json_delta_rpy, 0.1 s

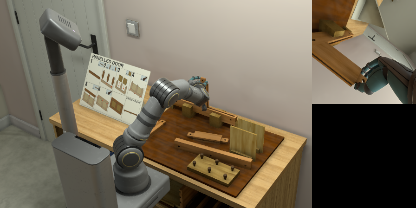R 640 44 223, 98 0 -18, 0 100 1, 19, tips 12 18 104, 19 49 105, 1 49 106. Base. Camera -887 -927 1269, 65 53 -54, 60 -80 -6

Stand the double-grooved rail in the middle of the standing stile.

{"arm": {"position": {"x": 1.3, "y": -0.3, "z": 0.4}, "rotation": {"roll": -0.1, "pitch": 0.7, "yaw": -0.1}, "grip": 0.05}}
